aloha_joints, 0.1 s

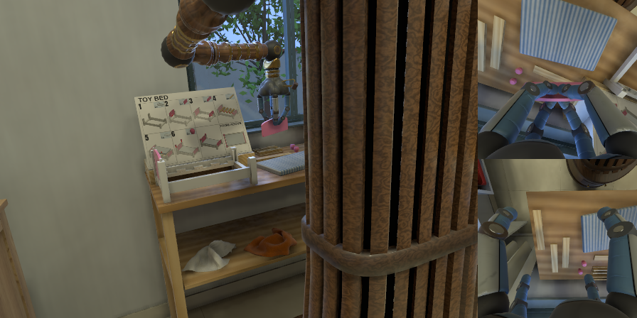R joints 80 75 -94 125 75 -96 2, 518 -398 943, 0 0 -100, 73 68 0, 195, tips 0 -110 179, 109 0 179, 0 109 179, -109 0 179. L joints 8 78 -90 87 78 -89 57, 644 -140 929, 1 0 -100, -92 38 -1, 9, tips 0 14 178, 12 2 178, -2 -14 178, -14 -2 177. Torso joints 339. Base. Camera -561 496 1144, 90 -34 -26, -38 -92 -8
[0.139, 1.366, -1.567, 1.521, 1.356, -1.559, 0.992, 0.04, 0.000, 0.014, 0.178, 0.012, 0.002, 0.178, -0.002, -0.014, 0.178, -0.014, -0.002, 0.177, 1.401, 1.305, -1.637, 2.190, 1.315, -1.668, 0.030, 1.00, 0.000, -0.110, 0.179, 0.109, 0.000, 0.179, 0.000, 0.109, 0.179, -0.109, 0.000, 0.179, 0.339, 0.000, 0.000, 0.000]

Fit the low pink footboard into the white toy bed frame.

[0.170, 1.370, -1.574, 1.608, 1.369, -1.572, 1.148, 0.00, -0.002, -0.001, 0.168, -0.006, -0.012, 0.166, 0.010, 0.006, 0.165, 0.004, 0.012, 0.165, 1.401, 1.305, -1.638, 2.189, 1.314, -1.668, 0.031, 1.00, 0.000, -0.110, 0.179, 0.109, 0.000, 0.179, 0.000, 0.109, 0.179, -0.109, 0.000, 0.179, 0.340, 0.000, 0.000, 0.000]
